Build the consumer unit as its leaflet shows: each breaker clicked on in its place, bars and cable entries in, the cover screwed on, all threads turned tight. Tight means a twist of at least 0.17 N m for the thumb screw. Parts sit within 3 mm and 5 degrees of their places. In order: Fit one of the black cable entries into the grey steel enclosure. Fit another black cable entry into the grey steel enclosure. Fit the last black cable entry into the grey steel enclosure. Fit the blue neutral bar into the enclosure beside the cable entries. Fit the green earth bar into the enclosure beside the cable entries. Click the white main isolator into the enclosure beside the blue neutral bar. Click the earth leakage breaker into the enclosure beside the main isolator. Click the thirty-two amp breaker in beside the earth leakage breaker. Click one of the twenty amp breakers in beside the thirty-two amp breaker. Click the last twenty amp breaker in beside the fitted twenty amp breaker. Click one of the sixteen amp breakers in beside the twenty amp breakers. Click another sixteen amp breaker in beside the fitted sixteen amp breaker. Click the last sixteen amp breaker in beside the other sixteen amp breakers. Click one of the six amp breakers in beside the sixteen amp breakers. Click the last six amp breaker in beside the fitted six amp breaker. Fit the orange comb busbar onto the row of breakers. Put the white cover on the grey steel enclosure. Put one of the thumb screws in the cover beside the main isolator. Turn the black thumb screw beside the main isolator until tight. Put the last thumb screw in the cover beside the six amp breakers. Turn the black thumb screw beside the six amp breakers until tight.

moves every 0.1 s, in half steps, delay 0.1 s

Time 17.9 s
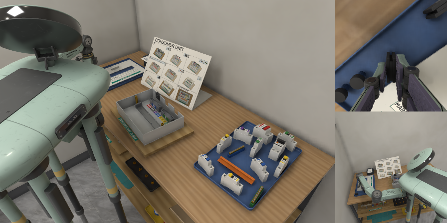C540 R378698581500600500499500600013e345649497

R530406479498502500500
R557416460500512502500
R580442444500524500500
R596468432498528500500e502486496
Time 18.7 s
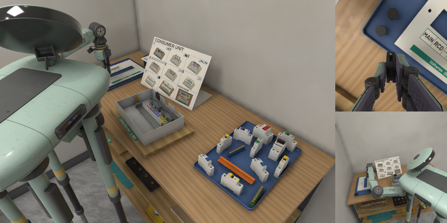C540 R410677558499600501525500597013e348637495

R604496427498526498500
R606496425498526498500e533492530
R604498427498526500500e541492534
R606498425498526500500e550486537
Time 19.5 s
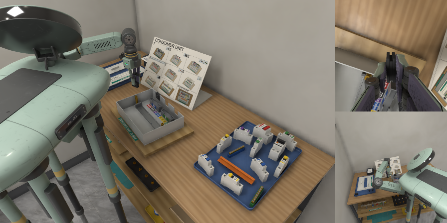C540 R455675526499600500561500579013e366630508

R606496425498526498500e595512552
R602496426498526500500e602508545
R606496427500526500500e609490530
R602498428500524498500e607484515
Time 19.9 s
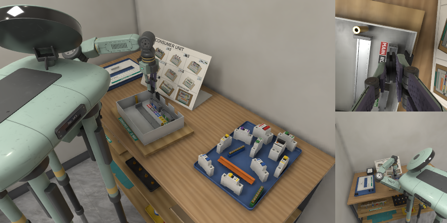C540 R478674510499600500576501566013e387629517

R591500435500522498500e601504517
R563514456498516498500e576530522
R530528481498508498500e536532518
R509520495e509518509
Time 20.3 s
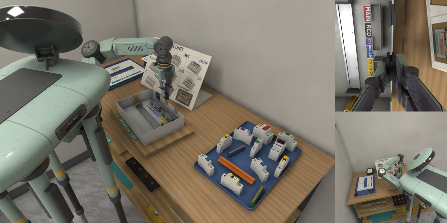C540 R495676498499600500584501554013e409630521

hold
R500500500
hold
R500502500
R498508500
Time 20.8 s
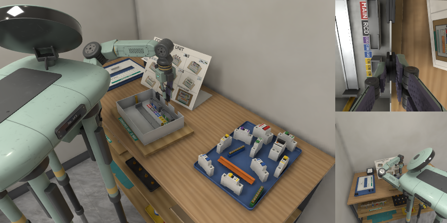C540 R496678497500600500584500554013e410632523

R498514500
R498516502
R498516504
R498522502
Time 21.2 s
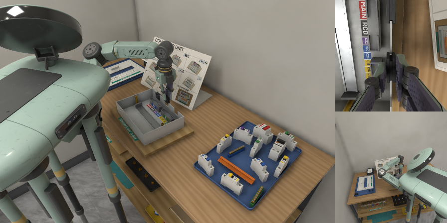C540 R495680498500600500584500554013e410633523

R500526500
R500526500
R500524500
R500518500
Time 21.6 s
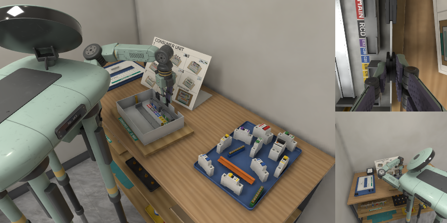C540 R495686498500600500584500554013e409635524

R500512500
hold
hold
R500502500500500500515
hold
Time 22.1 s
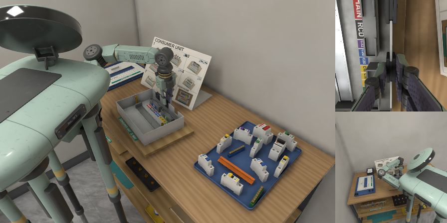C540 R495688498500600500584500554013e409636524

hold
hold
hold
hold
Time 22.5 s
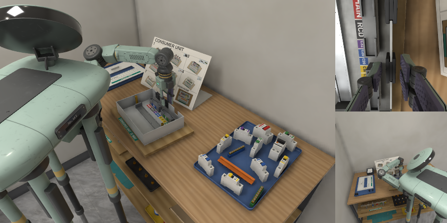C540 R495688498500600500584500554028e409636524

R500498500
R498484502
R491468505498500500516
R465462524e462500498
R437466548500500500500e430508497
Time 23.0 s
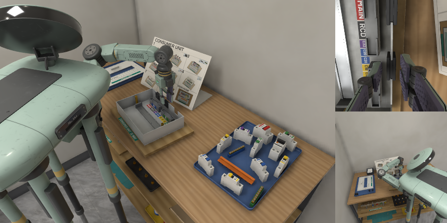C540 R494684498500600499584500554028e408635524

R413480561e406516492
R402496568e397524487
R398502572e397530481
R400504572e399510467
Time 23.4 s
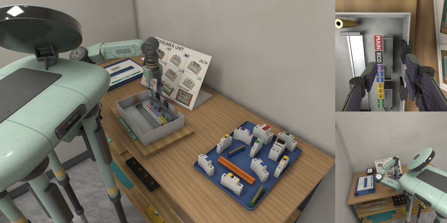C540 R477680510501600499584500554044e389638522

R400504572502498502500e404494456
R402502570
R400502570e421498451
R400502572e427492448
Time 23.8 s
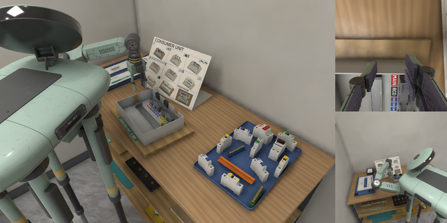C540 R455680526501600499584500555044e368641514

R400500570
R402502570
R402504572500498500500e458490457
R400502572e464484458
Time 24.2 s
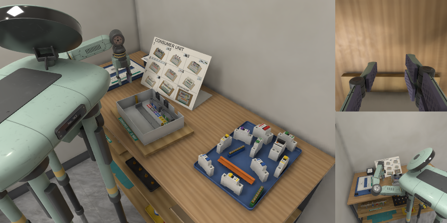C540 R433681542501600499584500555044e354642504

R400500570502498502500e473502473
R400504574
R402504574
R400502572e491494487
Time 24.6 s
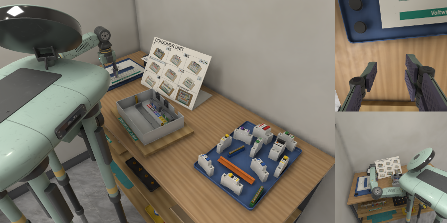C540 R411681557501600499583500556044e347642497

R400502570e497482488
R402502572
R404502572502498502500
R402502574
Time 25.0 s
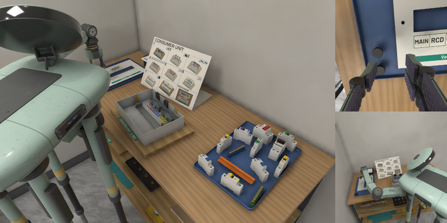C540 R389682573501600499583500556044e347641496

R404502572
R404504572
R412516567504498500500
R423528560
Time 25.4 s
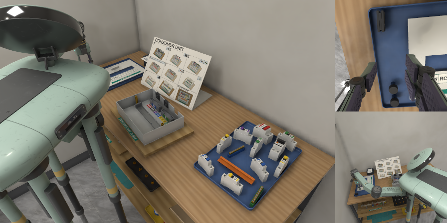C540 R367682588501600498583500556044e352643503

R452534539
R482536518
R499522506
R504506502
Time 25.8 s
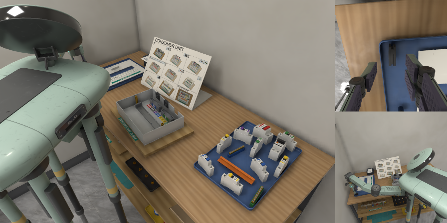C540 R356689596501600500582500557044e357647508

R502500502
hold
R502502500500500500480
R502510500
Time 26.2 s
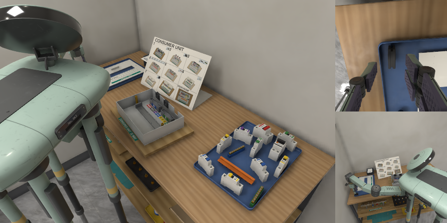C540 R356690597500600500582500557044e357647508

R502522498
R502536498500498500500
R502542500
R502534500500498500500
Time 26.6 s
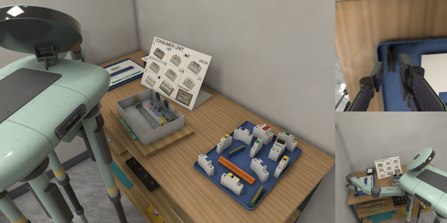C540 R356696596500600500581500558024e355649507

R502524500
R500514500
hold
hold
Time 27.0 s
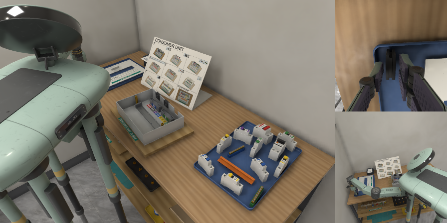C540 R356701597500600500581500558024e354652507

R500498500500500500487
hold
R500500500
hold
hold
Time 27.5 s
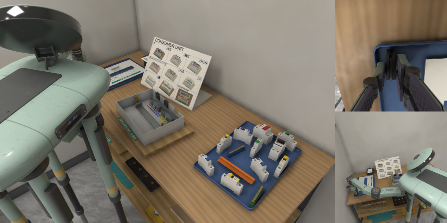C540 R356700597500600500581500558014e354652507

hold
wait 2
R502484500500500500493
R506462497500500500493
R526436483500500500493
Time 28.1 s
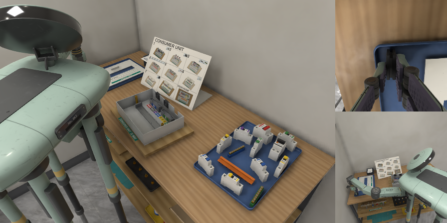C540 R357699597500600500581500558013e354651507

R550426465500498500500
R574442449
R593466437498496500500
R602480430
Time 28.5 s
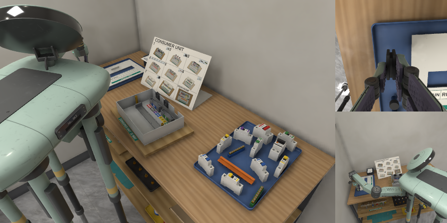C540 R367685590500600501581500559013e351644502

R604484429498496498500
R602484428498494498500
R606484429
R604484431496496498500e504488498
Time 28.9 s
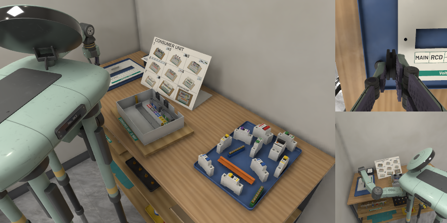C540 R389681574499600501578500562013e347639496

R606486429498496498500
R606484429498496500500
R604484429498496500500
R606484429498494498500
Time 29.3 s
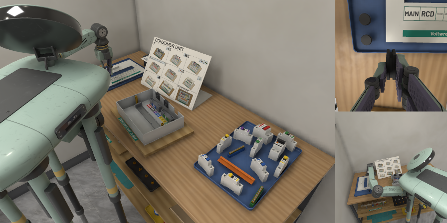C540 R411678559499600501577500564013e349635496

R604484431
R604484429498496498500e542476525
R604484431498496498500e546500541
R602484432498496498500e554500544
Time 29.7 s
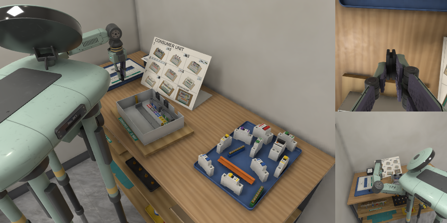C540 R434674544499600500574500567013e357629500

R593486439498496500500e557488534
R569488453500496500500e547496529
R546492469e531514527
R520498486e514516518
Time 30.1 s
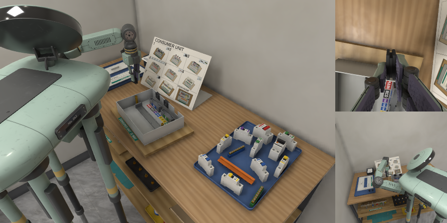C540 R454671530499600500572500569013e368627508

R506500497
hold
hold
hold
B497496497
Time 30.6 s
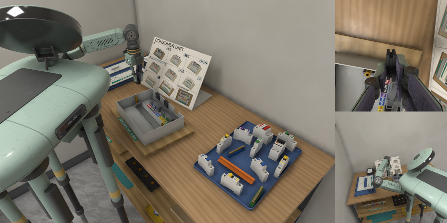C540 R456671529500600500572500569013e370630510

B493489491
B489480485
B486473480
B483469476
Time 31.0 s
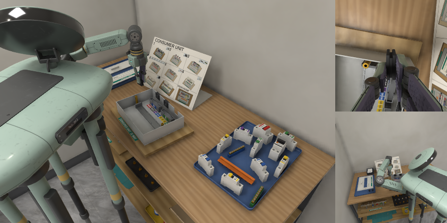C540 R463671523500600500574500568013e376630506

B480465473
B478463472
B478463472
B480465473
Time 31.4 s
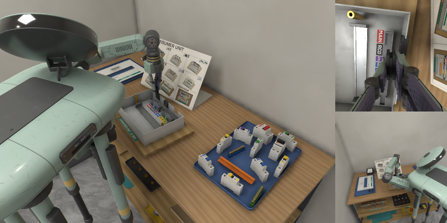C540 R485671504500600500579500561013e397629494

B482468475
B485474480
B489480484
B493487490
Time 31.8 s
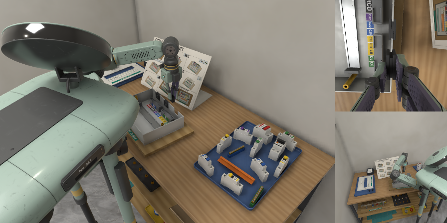C540 R504671484499600500583500555013e416629481

hold
hold
hold
hold
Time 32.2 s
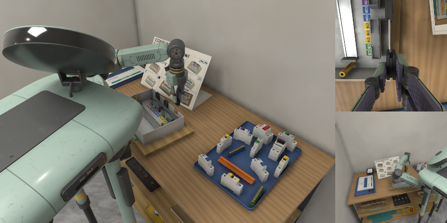C540 R508671479500600500584500554013e420629478

hold
hold
hold
R498512498
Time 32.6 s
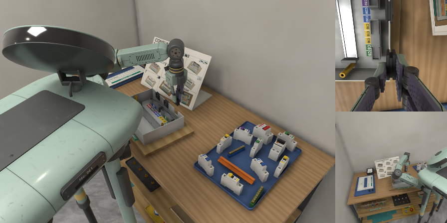C540 R508671480500600500584500554013e420630478

R498526496
R498532496
R498528496
R498518498
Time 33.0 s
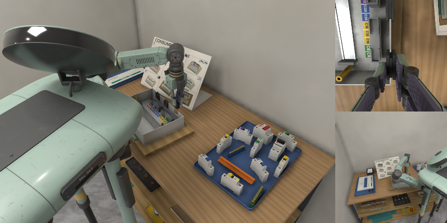C540 R508676479500600500584500554013e419631478

hold
hold
hold
R500506498
R500512500
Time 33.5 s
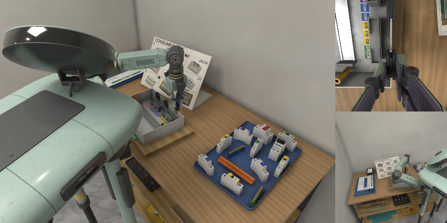C540 R507678479500600500584500554013e418632479

R500516502
R498518502
R498522502
R500526500
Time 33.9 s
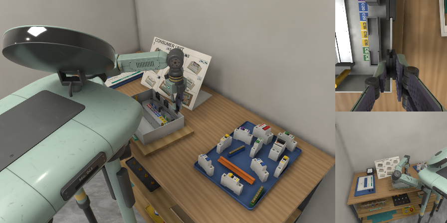C540 R507681479500600500584500554013e418633479

R500526500
R500522500
R500518500
R500512500
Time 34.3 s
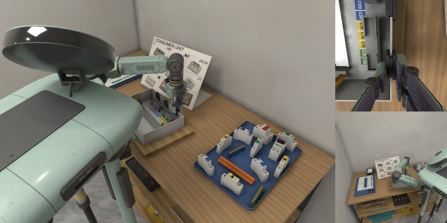C540 R507687479500600500584500554013e418635480

R500506500
hold
hold
R500502500498500500515
hold
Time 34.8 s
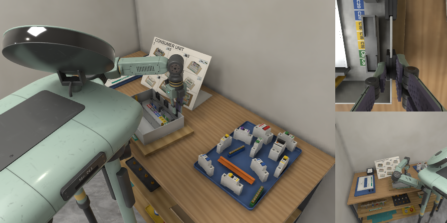C540 R507688479500600500584500554013e417636480

hold
hold
hold
hold
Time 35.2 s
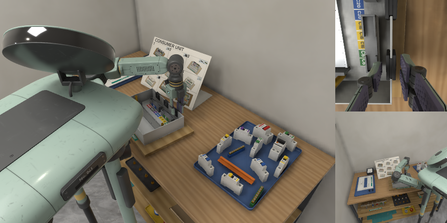C540 R507688479500600499584500554028e417636480

R500492500
R502476498
R518464486500512500512
R544462462500532500500e549488511
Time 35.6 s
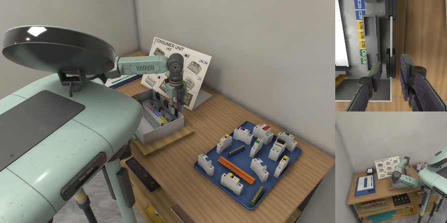C540 R507686479500600499584500554028e418635480

R568470443500550500500e578494520
R584486430500560500500e598500522
R588498427500564500500e607504517
R590502425500566500500e611506512
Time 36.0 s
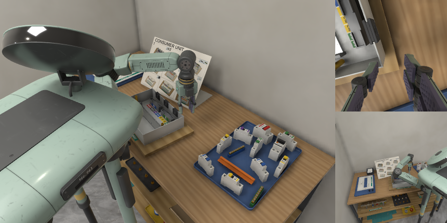C540 R521679467500600499597500523040e433634483

R590500425500566498500e612506504
R588500425500566498500e615508494
R588502425500566498500e614510486
R593502423500566498500e615512478
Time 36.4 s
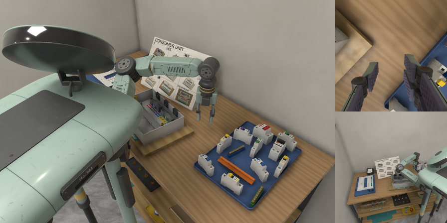C540 R540679451499600500596501473040e458635484

R593500423500568498500
R591500423500568498500
R584514432498560498500
R566536447500548498500
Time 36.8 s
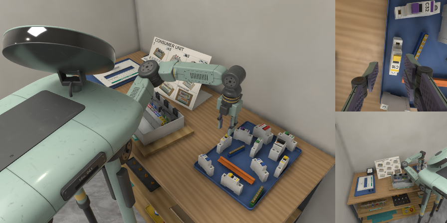C540 R561680434499600500570501429040e484637477

R544550464500532498500
R520546484500514498500
R504530498
R500512502
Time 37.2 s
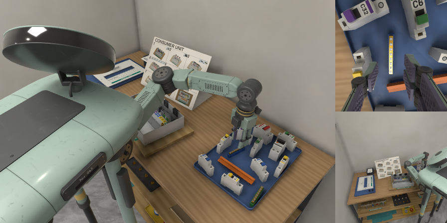C540 R571688425499600501550501413040e495642472

R500504502498500500500
hold
hold
R500508500500500500478
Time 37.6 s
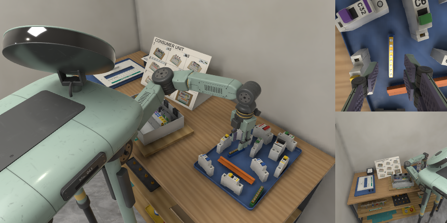C540 R571690426500600500550500413040e495643473

R500520500
R502536502
R502544502
R500538500
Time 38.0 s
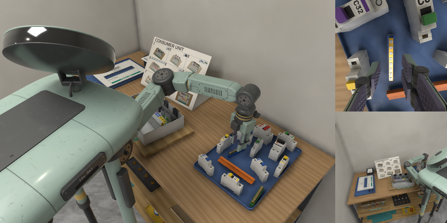C540 R571694426500600500550500413029e495645474

R500524500
R500512502
hold
hold
